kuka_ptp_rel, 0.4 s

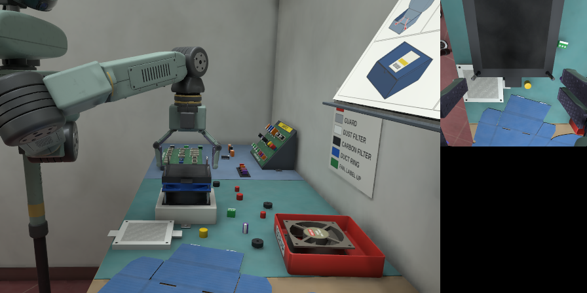R joints 79 107 -64 123 -62 101 -40, 569 -78 145, 0 0 -100, 100 1 0, 120. Torso joints 567. Base. Camera 592 -880 366, 7 98 -21, 100 -6 3

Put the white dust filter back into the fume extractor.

PTP_REL {A1 6.25, A2 3.64, A3 0.59, A4 -0.31, A5 5.53, A6 -0.73, A7 16.67}
